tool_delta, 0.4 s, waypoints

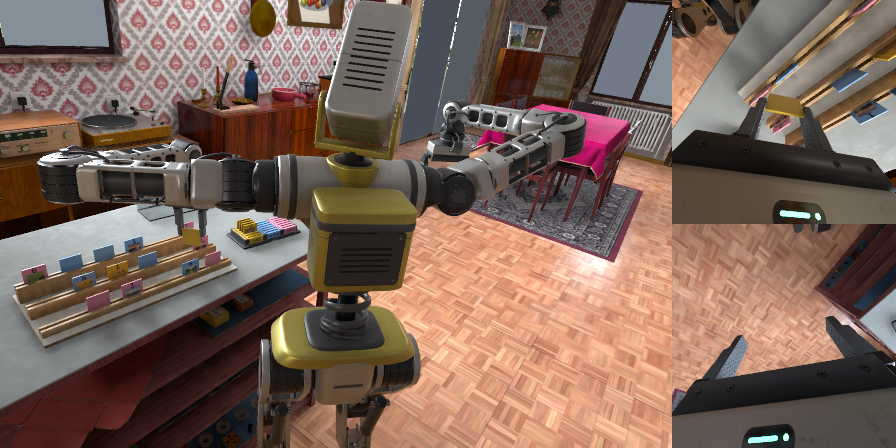R 352 413 1164, 0 100 0, -98 0 -19, 110. L -322 548 985, 3 100 0, -100 3 10, 47. Base. Camera 684, 5 44 89, 99 -10 0

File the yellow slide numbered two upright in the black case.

R500500500 L472487500502501536495 B500500500
